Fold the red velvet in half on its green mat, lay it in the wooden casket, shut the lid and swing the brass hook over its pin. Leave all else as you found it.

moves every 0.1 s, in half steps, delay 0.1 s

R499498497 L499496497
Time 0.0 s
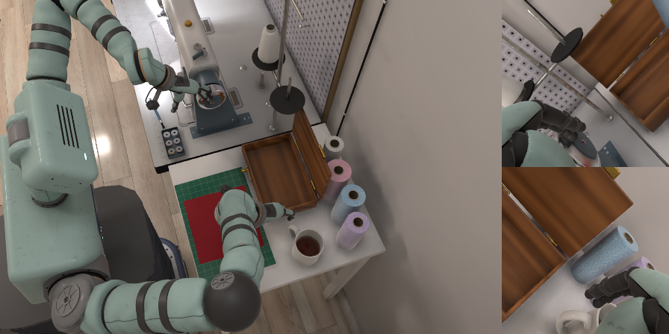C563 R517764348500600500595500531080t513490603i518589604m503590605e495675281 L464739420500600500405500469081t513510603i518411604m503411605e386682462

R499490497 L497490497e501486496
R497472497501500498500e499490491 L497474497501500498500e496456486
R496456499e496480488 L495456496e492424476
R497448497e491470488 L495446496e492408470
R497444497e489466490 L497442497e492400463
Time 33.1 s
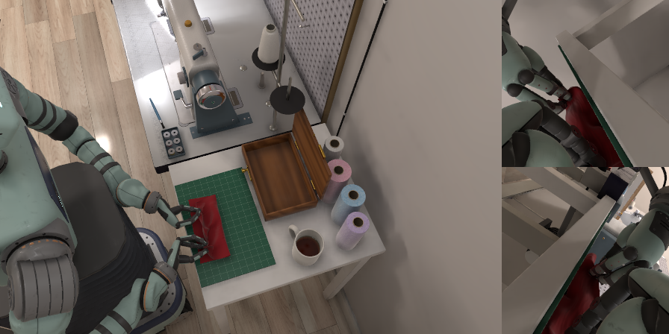C563 R471791338592527528473492596009t513522604i518542605m503546606e397755248 L465791363592527528468509594000t512469602i518457605m505459603e367766423

R482494487493500524500i500519500m500515500 L478494501493500524500t501516502i499479500m498478501
R479494485493500528500 L474494501491500527500t500508501i499489500m499490500
R477496484491500532500t500499500 L472494500491500532500i500497499m500497499
R478494487490502533500 L474494501490498533500i500501500
R488482493497510529500 L484484500485488526500m500501500
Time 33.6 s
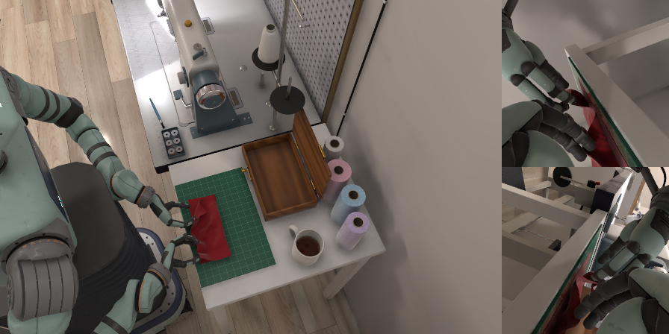C563 R465791334581554525476493597030t513518605i518561605m503560606e399751242 L458791363581553526465507594031t513483604i518439605m504439605e371762431

R498472499505520524500 L496474500481478517500
R502470501508526523500e450518543 L502470501480474514500
R506470501509526521500e450522550 L505470503480472514500
R510474503507526520500e463522552 L509476505480472514500
R514480504506526522500e470524556 L512482507481472512500
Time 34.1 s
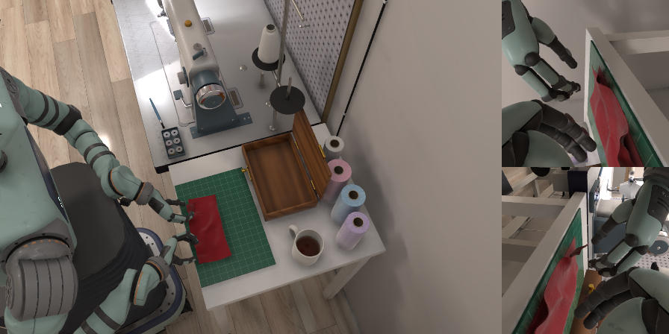C563 R466785334571570511500484599030t513518605i518561605m503561606e388755252 L459785363564570531443517580031t513483604i518439605m503439605e369766423

R516484505508526523500e478524559 L515484506481472512500
R518486506509526521500e490524552 L515486506481472512500
R519488507507526520500e506524545 L517488507481472512500
R522490506506526522500e515522541 L518490508481472512500
R522490506508526523500e521522540 L520490509481472512500
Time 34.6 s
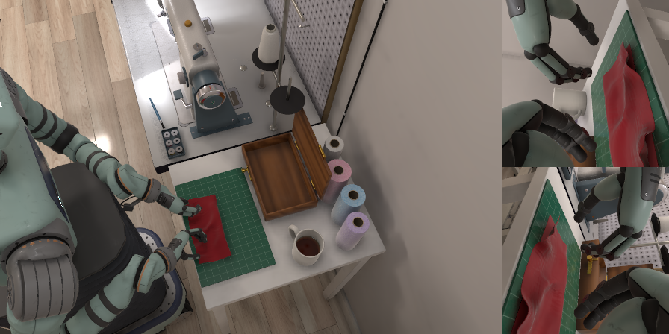C563 R471782335553585500531480593030t513518605i518561605m503561606e388762265 L464782366544584531420521556030t513483604i518439605m503440605e369769409

R522492506509526521500e526522538 L519492511481472512500e513504457
R524494507507526520500e530520536 L519494511481474512500e522500471
R524496507506526522500e533518535 L522496510481474512500e527494481
R522498506506524522500e533516535 L522498510481472512500e530494485
R522500506507524520500e533516531 L521500512481472512500e530494488
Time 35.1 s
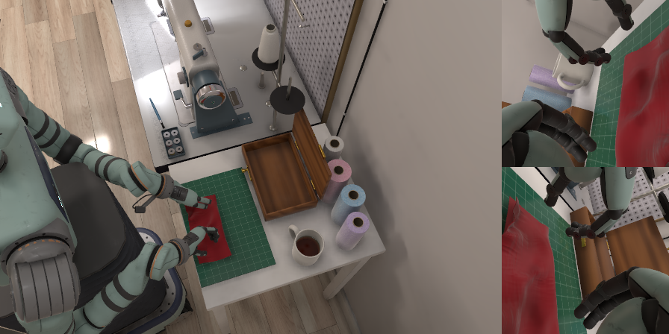C563 R478783337534594495557483581030t513518605i518561605m503561606e396767275 L469783369525594524406518528030t513483604i518439605m503440605e375768401

R522502506509526521500e534512529 L519502511481472512500e528492491
R522506506508526523500e535510527 L519504511481472512500e530492492
R523506504506526522500e537510524 L518506513481474512500e529490494
R521506503507526520500e535508523 L518508513481474512500e528490495
R519508504509526521500e533506519 L516508512481472512500e527490497
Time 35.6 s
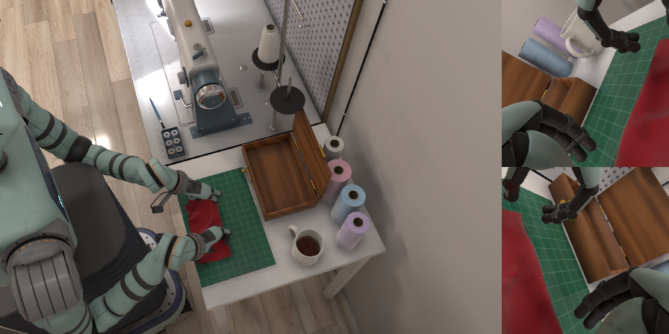C563 R483785338514599496576492564030t513518605i518561605m503561606e406770283 L474785372510599512400509503030t513483604i518439605m503440605e383766399

R516512505507524520500e533504515 L514510508481474512500e526490499
R517520503504520516500e532502500 L514520508485478510500e523490511
R514530504503514511500e531500483 L513530510490484506500e521490524
R508536502501506505500e524496467 L508536507494492503500e514492531
R502532501e519494463 L501532503e510492534
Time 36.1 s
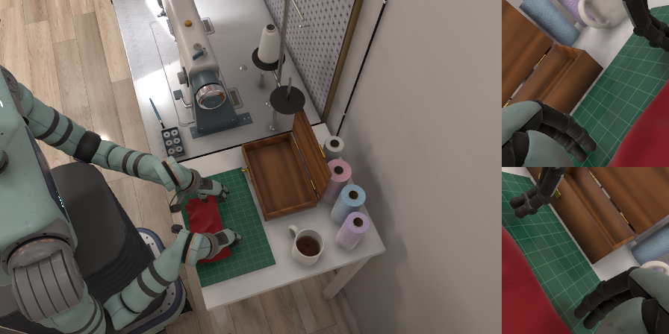C563 R487793339500600499586500551030t513518605i518561605m503561606e414770281 L478792373500600500401500485030t513483604i518439605m503439605e389763403

R498518499e511496474 L497518501e506496522
hold
hold
hold
hold
L497478501e507496508
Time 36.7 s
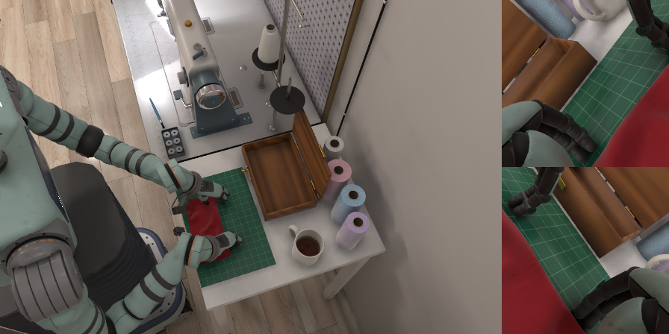C563 R487795339500600500586500551029t513519605i518561605m503561606e416770278 L478795373500600500401500484030t513482604i518439605m503440605e390763406

L493458496501502498500e511492518
L485458489501510491500e499496522
L475468483501518487500e482504527
L467480476501524482500
L464488474500528479500
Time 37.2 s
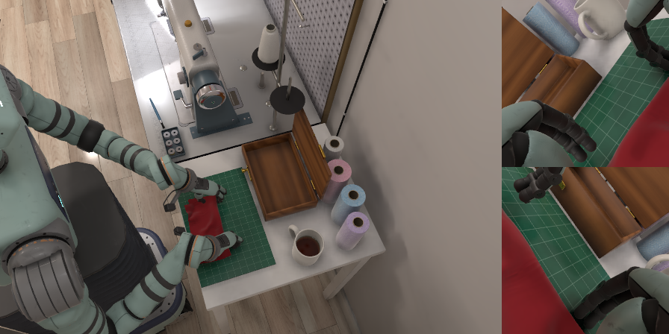C563 R487795339500600500586500551030t513518605i518561605m503561606e416770278 L474787370508600500400508494030t513482604i518439605m503439605e388763412

L466492475499528481500
Rt499499500 L469494477499524486500
L480494486499514490500
hold
hold
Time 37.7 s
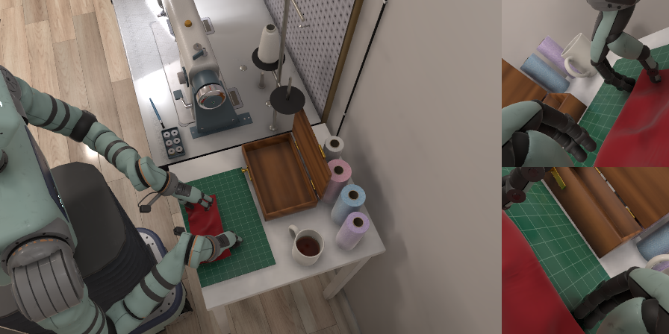C563 R487795339500600500586500551030t513518605i518561605m503561606e416770278 L467785365521598497403522513030t513482604i518439605m503440605e382763419

L500498500
hold
hold
L498498499
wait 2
L495518501
L494536503
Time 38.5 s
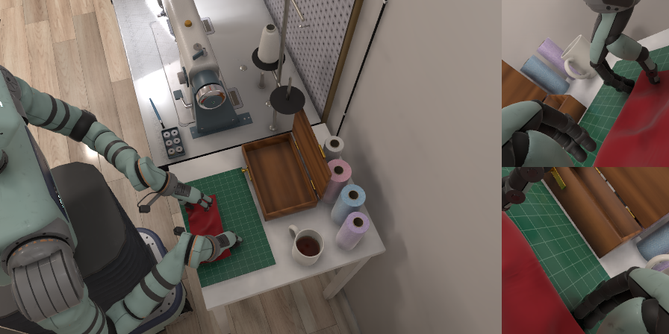C563 R487795339500600500586500551030t513518604i518561605m503561606e416770278 L467786365521598497403521513030t513482604i518439605m503439605e381764419

L494536503
L493530505
L493518508
L496504511
L498502515
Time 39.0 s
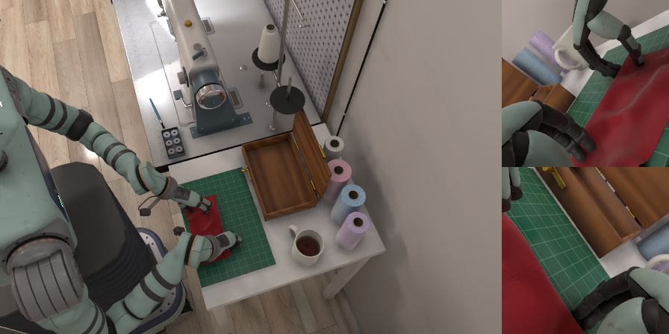C563 R487795339500600500586500551030t513518604i518561605m503561606e416770278 L466794366521598497403521513028t514480604i518439605m503440605e379764421

L498502515
Rt499498500 L497502517t496503501e500494516
L497498517t495504501
L500484512t495505501
L503468506502498501500t495506500
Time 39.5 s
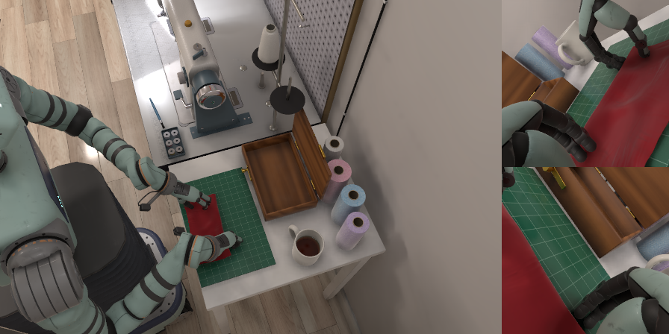C563 R487795339500600500586500551030t513518604i518561605m503561606e416770278 L466793370521598497403521513028t513480605i518439605m503440605e378763424

L511464504501492505500t499502500
Rt500499500 L520470505499486509500t501499500
L528482504499478513500t502498500
L532492505500474516500
L532498505500474516500e541494457
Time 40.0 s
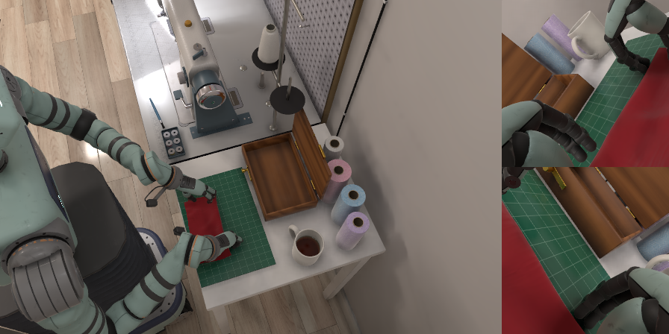C563 R487795339500600500586500551030t513518604i518561605m503561606e416770278 L471787372512599499401512500031t512483605i518439605m503440605e385763415

L529500505500474516500e545488471
L523514504500480512500e539484488
L515528502500486507500e524488495
L508532502500494504500
L501528503
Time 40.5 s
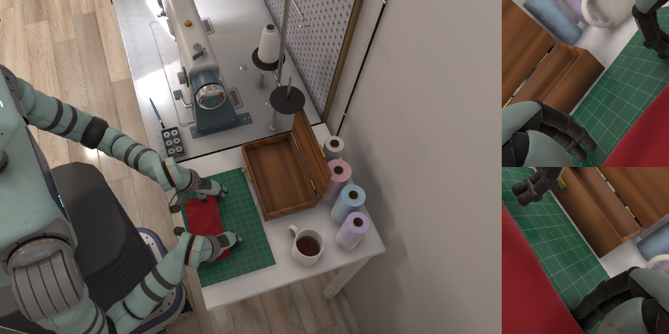C563 R487795339500600500586500551030t513518604i518561605m503561606e416770278 L477792373500600500402500481030t512482605i518439605m503440605e394760411

L497516501
hold
Rt499499501
hold
Rt500501501i500497500m500497500 Lt500498500i500502500m500503500
R496500500t500505500i500495500m500494500e503498490 L496504500t500496500i500505500m500505500
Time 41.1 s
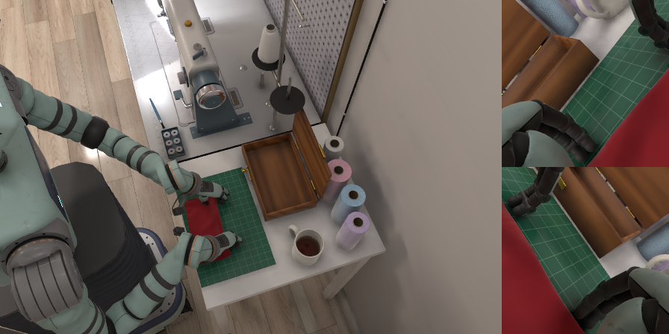C563 R487795339500600500586500551030t513518605i518561605m503561606e416770278 L477795373500600500402500482030t512482604i518439605m503440605e393760411

R495500497t500506500i500495500e506498482 L493504500
R493500496t501506500i500495500m500494500e501498487 L491504499t501496500i500505500m500505500
R493500496t500506500i500495500m500494500 L491504499t500496500i500505500m500505500
R495502497t500505500i500495500m500494500 L491504499i500505500m500505500
R495502497t500506500i500494500m500494500 L491504499t500497501i500505500m500505500
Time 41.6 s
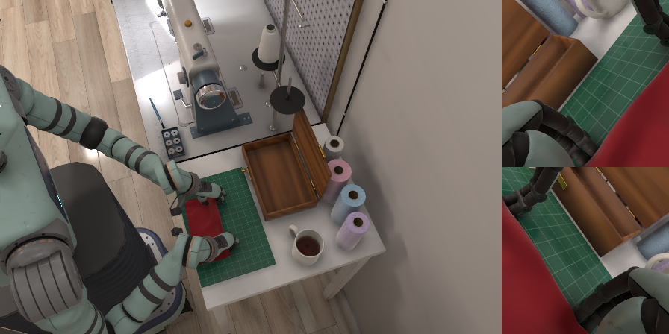C563 R486795338500600500586500551015t513524605i518553606m503552606e416769275 L476795373500600500402500482017t512476604i518446605m503447605e392761411

R493500496t500506500i500494500m500494500 L493504500i500505500m500505500
R493500496t500506500i500494500m500494500 L493504500t500498501i500505500m500505500
R495502497t500507499i500493499m500493499 L491504499t500497500i500506500m500505500
R495502497t500507499i500493499m500493499 L491504499t500496500i500506500m500506500
Rt500507500i500492499m500493499 Lt501496500i500503499m500506499
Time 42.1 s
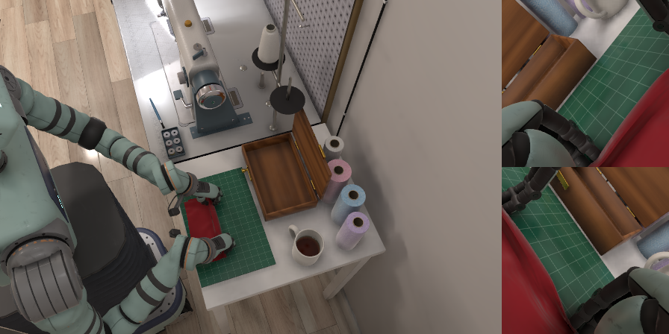C563 R484795337500600500586500551003t513531605i518547606m503545606e415769274 L475795373500600500402500482007t512471604i518451606m503453606e391762411

R496502500t500502499i500492498m500495499 Lt501495500i500502499m500507499
Ri500492498m500498499 L493506500t501496500m500508499
Rt500512497i499493498m501493497 Lt501500500
Rt501519494i499493497m501491496 Lt501493498i499508498m501504498
R498498499t502523492i498491496m501489495 L497502501t502486495i499512496m501506496
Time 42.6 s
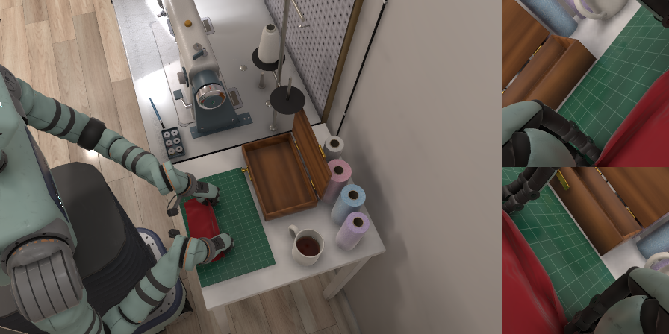C563 R484795337500600500586500551000t513532605i518539604m503544607e414769274 L474794372501600500402501482002t512470605i518452606m503457607e391762411

R502482501 L502486501t502481493i499514495m501507496
R507464504i499492496e524500502 L508466502m501507496
R510454506t505520492e531500506 L511454502
R511456504 L511456502
R505470503 L504472500
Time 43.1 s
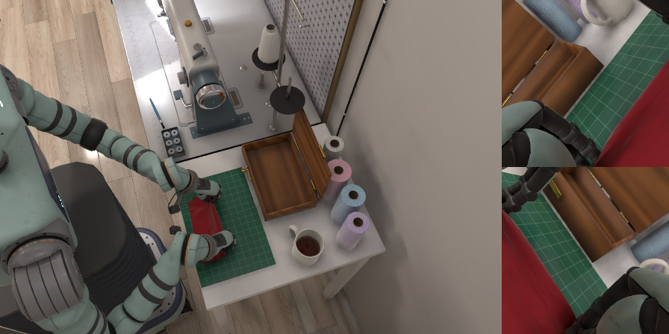C563 R486788338500600500586500551000t509534605i516536603m501543607e419769276 L476788373500600500402500482000t513468605i518455606m504457606e393761410

L500488500
hold
hold
hold
hold
R504482521501500498500e521500512 L501480522501498498500e513486533
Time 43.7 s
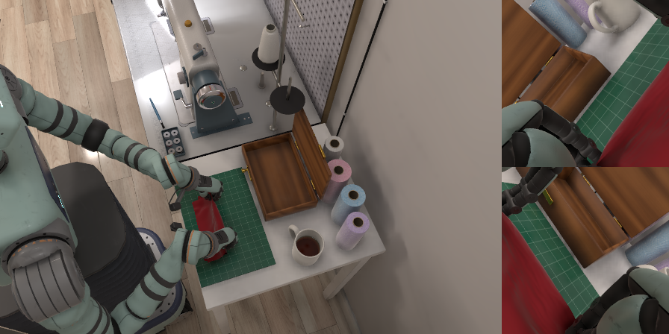C563 R487785338500600500586500551000t509534605i516536603m501543607e420769277 L477786373500600500402500482000t513468605i518455606m504457606e394760409

R510464543502498497500e549498519 L507462543500498496500e523472564
R515454555502496497500e555498537 L511454557500500496500e524462574
R518448561502496497500e559494546 L512450563500500496500e517464566
R518448564503496495500e567488544 L517448563500500496500e511472548
R524452562503496495500e561486550 L522450561500500496500e510474538
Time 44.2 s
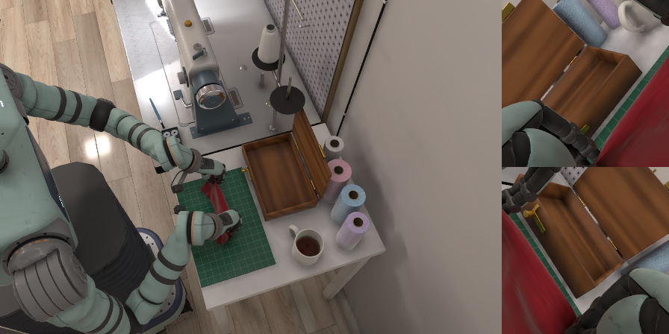C563 R491775352503600501584497553000t509534605i516536603m501543607e435768287 L480775386504600501402504481000t513468605i518455606m504457606e399752426

R539462557505498496500e555484553 L536460558500498496500
R552472553e554480547 L550472552502498497500
R562482548502500497500e556474539 L561484550503500495500
R567490544503500495500e554472527 L567494544
R568508537503500495500 L566510538501500494500
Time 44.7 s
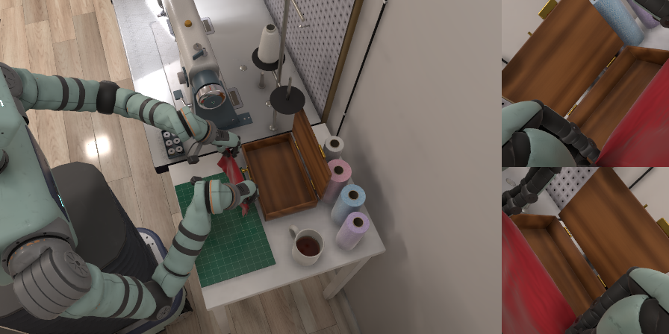C563 R507768368506600504584493555000t509534605i516536603m501543607e450762299 L496768402507600502402508481000t513468605i518455606m504457606e406743432

R566524529504500493500 L564526530501500494500
R563538523506500494500 L561538522501500494500
R562548517506500494500 L559546518502500492500
R560552516504500493500 L557552517502500492500e535474476
R559552514505500491500 L557554517502500489500e540470468
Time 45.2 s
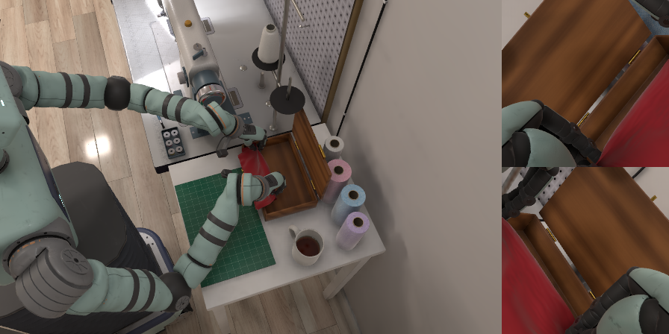C563 R525779376511599507583487554000t509535605i516536603m501543607e459756301 L514779409513599503403513481000t513468605i518455606m504457606e415736427

R555552513505500491500 L553550517i498512495e543470451
R549548512 L548548514501500494500e547466435
R537538508502500497500 L534542508502502497500e550460422
R525528505 L519528504e549450408
R512514503 L505508503501500498500e531462430
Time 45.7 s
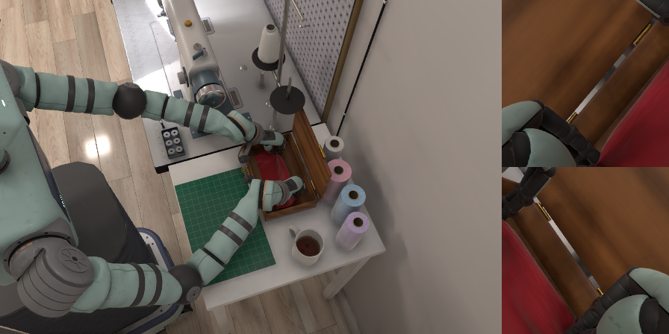C563 R537790379514599509583483554000t509535605i516536603m501543607e465751305 L526791413516599503403516481000t512468605i517454606m504457606e427726409

Le512486472
hold
hold
hold
hold
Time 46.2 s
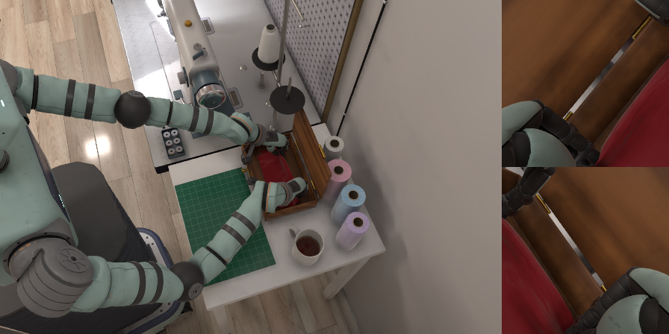C563 R538792379515598509582483554000t509535605i516536603m501543607e465751305 L527792413517598503403517481000t512468605i517454606m504457606e429724406

R497496498t505517494i500496498m503492496 Lt502485494i500510495m500505496e494508518
R492494498t504505498i501506502m502501498 L489492498t501495497i501501498m500497498
R491494499t503491499i501517502m501512499 L487494499t501507499i501491499m500488499
R491494499t503486500i501519502m501513498 L487492499t500512500i500488500m500486500
R492494498t503484500i501516501m501514499 L488492497t500514501i500487500m500487500
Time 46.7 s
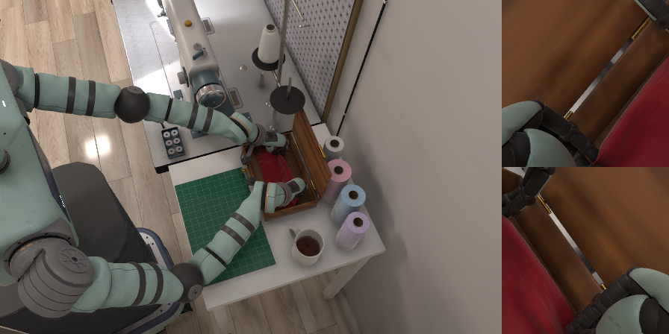C563 R537791379515598509582482554008t512530604i517549605m503551606e464752305 L526791413517598504403517481011t513472604i518448605m504448605e426727413

R492490498t501490500m501507499 L488490497t500508501i500493500m500493500
R490474497t500496500i500503499 L490472497i500498500m500498500
R490454497 L489450496
R491432499 L477434496499500497500
R489416503 L465428493500502493500
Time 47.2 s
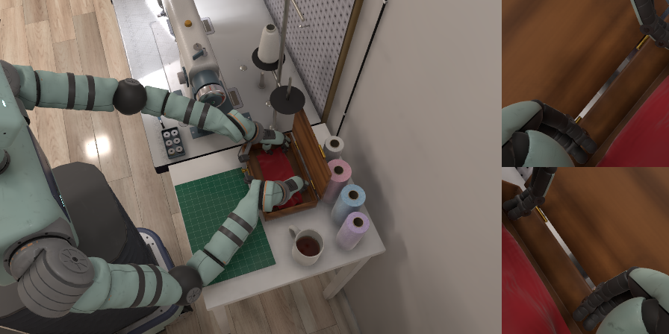C563 R535784378515598509582483554025t513520605i518557605m504558605e464752303 L524784412517598504403518481026t513480605i518442605m504442605e421729424

R490408506500506500500 L455444490503508483500
R491402508500512500500 L447462488503514474500
R491402508500514500500 L436476486504516470500
R491402511500514500500e516472540 L431484483502516469500
R492400509498514499500 L433492480502516469500
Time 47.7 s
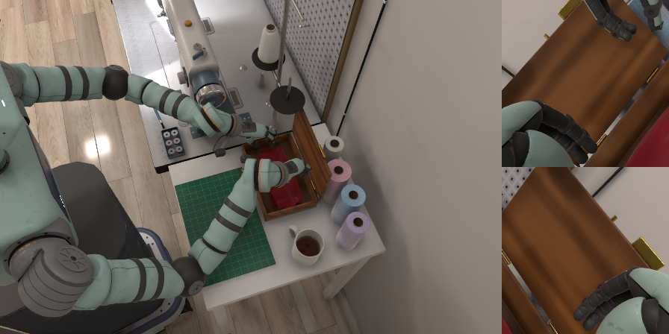C563 R533759380515598509587482546025t513520605i517558605m504558605e467748311 L510772409538592504408538491026t513480605i518442605m504442605e403740440

R494404510498512499500 L437500477500516468500
R515414513500510500500e532450540 L441508478500516468500
R537428519500510500500e541436533 L447516476498516467500
R555460520 L449524473498514467500
R562486520 L449526473498514467500
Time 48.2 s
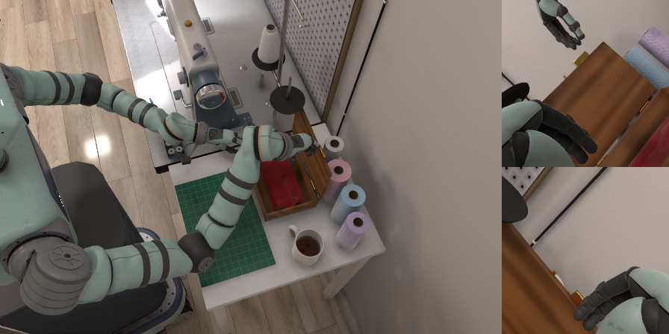C563 R538737384516598507591483537025t513520605i517558605m504558605e475734321 L495773403564576496424565503026t513480605i518442605m504442605e380755438

R555498513 L455524474499514469500
R539500509 L464522479498512476500
R520500505 L478516487499506486500
L491506495
L498500499500500500500
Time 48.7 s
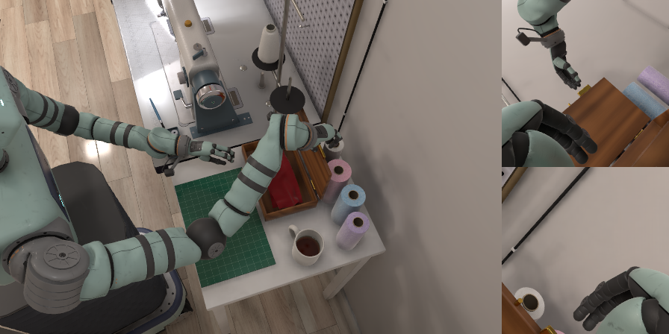C563 R549736388516598506591483537025t513520605i517558605m504558605e478727323 L486778399578561490439579508026t513480605i518442605m504442605e367766423

hold
L498498499
L501494498499500502500
L518484506500494512500e541468561
L535476516501488526500e573440593
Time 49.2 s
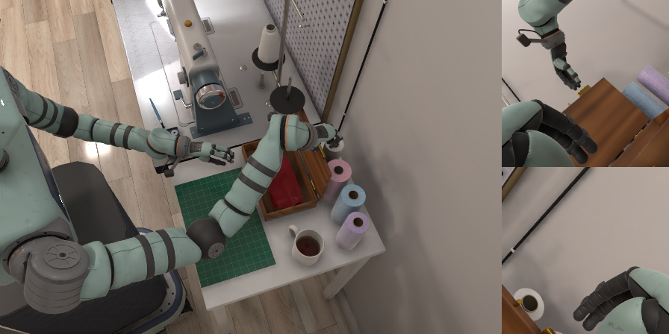C563 R549737388516598507591482537025t513520605i517558605m504558605e478727323 L487778398577563490438578508026t513480605i518442605m504442605e371763429

L541476521502484533500e586432580
L542476520502484533500e583436553
L543476518502484533500
L544480516502484533500
L547490515500484532500
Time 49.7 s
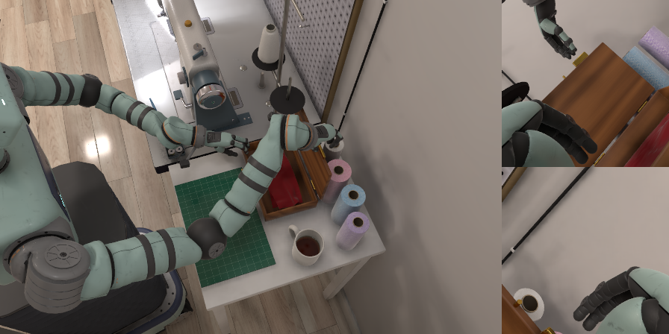C563 R550737388516598506591482537025t513520605i517558605m504558605e478727323 L499773405556583501417556498026t513480605i518442605m504442605e392747441

L550500513498482531500
L553510512496480530500
L555518513495480529500
L550524510495482529500
L542532508497482526500
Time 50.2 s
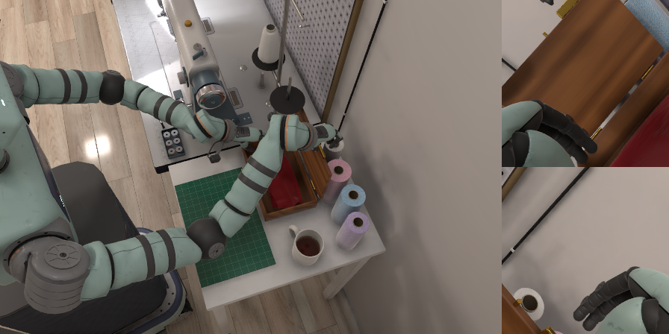C563 R550737388516598506591482537025t513520605i517558605m504558605e478727323 L513777409528596505406529481026t513480605i518442605m504442605e412737431

L528542504498488515500
R497496498 L514550504
L505546503
L499540502
L498530499
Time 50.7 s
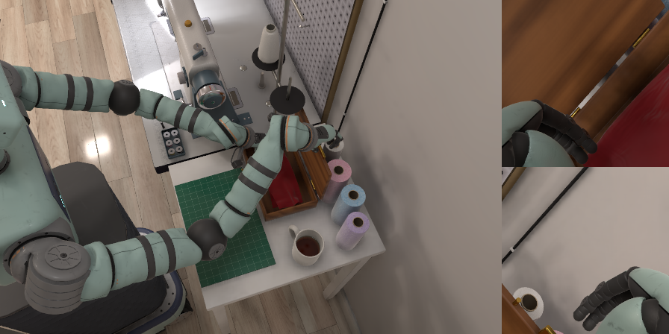C563 R550737388516598507591482537025t513520605i517558605m504558605e478727323 L519789410518598505405519474026t513480605i518442605m504442605e418736421

L497518501
L500506504
L503498511
L503498515t500499500
L504498516
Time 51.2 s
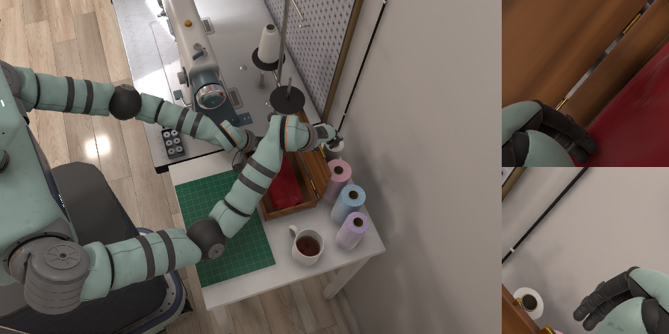C563 R549737387516598507591482537025t513520605i517558605m504558605e478727323 L520793411518598505405519474026t513480605i518442605m504442605e419735419

L504498516t499499500
L504494514
L499476506t498500500e504488514
L492454498
L483432490499502497500
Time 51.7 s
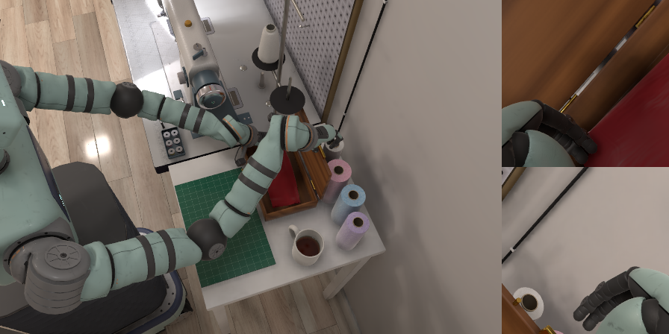C563 R550737388516598507591482537025t513520605i517558605m504558605e478727323 L521790414518598506405519474025t513479605i518442605m504442605e420733423

L474422485500504496500t500501500
L462436482503510488500
L451458481504516477500t501500500
L440470479504518470500
L435476476504520470500e430534545
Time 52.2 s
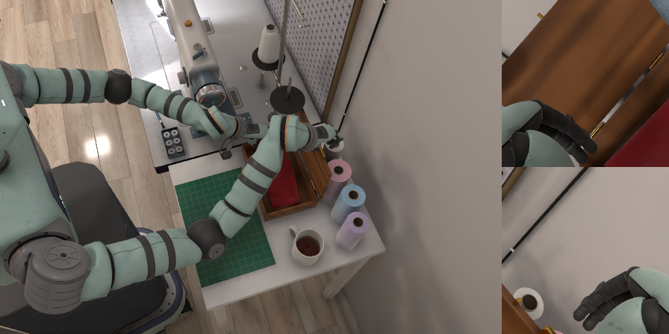C563 R550737388516598507591482537025t513520605i517558605m504558605e478727323 L512775410532595506407532483025t513480605i518442605m504442605e406739437

L436486475504520470500
L441496475504520470500
L447506476500518468500
L452514479498516467500
L455518478498516467500
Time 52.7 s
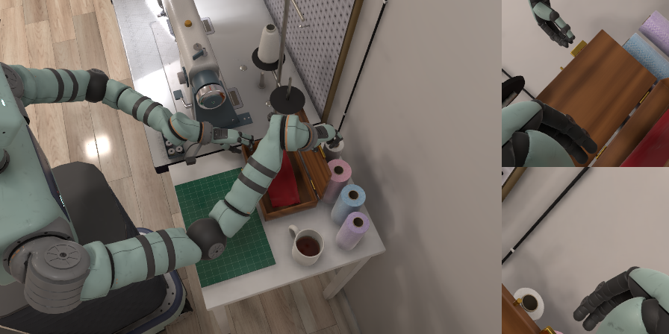C563 R550737388516598507591482537025t513520605i517558605m504558605e478727323 L497773404559581500419559499025t513480605i518442605m504442605e386751441

L455522478498516467500
L456522477499516469500
L460520481499514474500
L476516490500508484500
hold
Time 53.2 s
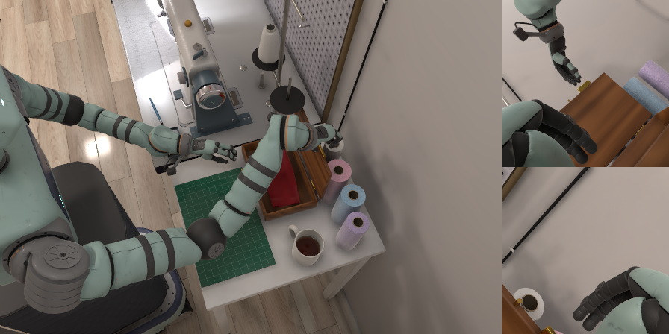C563 R549737388516598507591482537025t513520605i517558605m504558605e479727323 L487778399578562490438578508025t513480605i518442605m504442605e368765426

hold
L499498497
R498500499 Lt500503500i500497500m500497500
R497516498 Lt500509500i500492500m500491500
R489534496501500498500 Lt500514500i500486500m500486500
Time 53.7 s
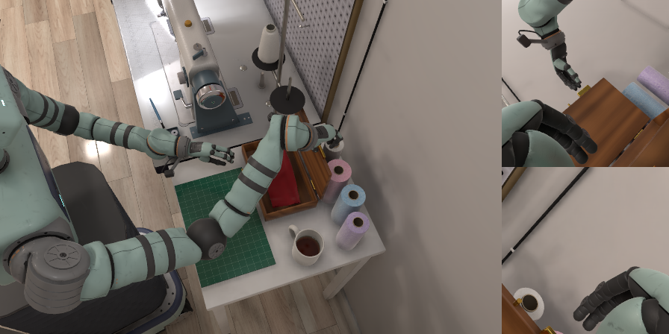C563 R550737388516598507591482537025t513520605i517558605m504558605e478728323 L487778398578561490439579508028t513481605i518440605m504440605e367765425

R465530489503496490500 Lt500516500i500484500m500484500
R438516483508492482500 Li500489500m500489500
R421514477511488477500
R414520473512488475500e454576427
R417530475514488476500
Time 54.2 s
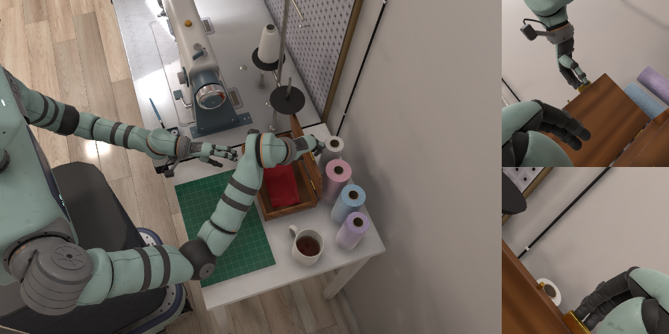C563 R536745384530594514585466541025t513520605i517558605m504558605e468747309 L487778398578561490439579508061t513497605i518424605m503424605e367765425

R423542478513488478500
R430554478513488478500
R438562480513488478500
R444568481513488478500
R452572484515488479500
